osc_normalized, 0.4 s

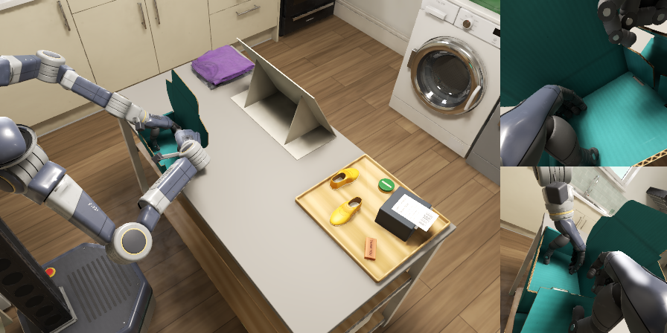R 511 -104 93, 5 34 -94, 38 86 33, 31, tips 16 15 107, 16 78 107, 6 43 74, -10 40 66, -21 39 60. L 517 26 18, 2 -17 -99, -99 10 -4, 62, tips 12 -7 123, 21 -84 126, 4 -84 125, -12 -86 122, -27 -88 109. Base. Camera 142 -994 1111, 38 53 -76, 81 -59 0

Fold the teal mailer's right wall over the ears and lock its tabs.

[-0.003, -0.009, 0.017, 0.000, 0.000, 0.000, 0.38, -0.010, -0.002, -0.003, 0.000, 0.000, 0.000, 0.000, 0.000, 0.000, 0.000, 0.000, 0.000, 0.000, 0.000, 0.000, 0.000, 0.002, 0.000, 0.000, 0.000, 0.000, -0.26, 0.000, 0.000, 0.000, 0.000, 0.000, 0.000, 0.000, 0.000, 0.000, 0.000, 0.000, 0.000, 0.000, 0.000, 0.000, 0.000, 0.000, 0.000]
